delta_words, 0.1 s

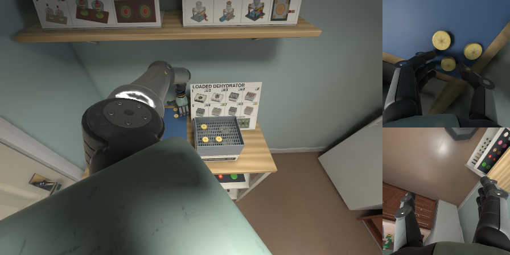R 513 324 -74, 0 100 0, -53 0 85, 126, tips 0 -75 145, 23 74 147, 0 74 147, -23 74 147. L -66 754 725, 0 100 -1, -38 1 93, 41, tips 0 30 145, 23 -29 147, 0 -28 147, -23 -29 147. Base. Head 58 52. Camera 784, 0 79 61, 100 0 0

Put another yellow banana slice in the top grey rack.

R right 0 tipaway 0 L left 1 down 4 tipaway 0 close 13t500493500i500507500m500508500r500507500 B500500500
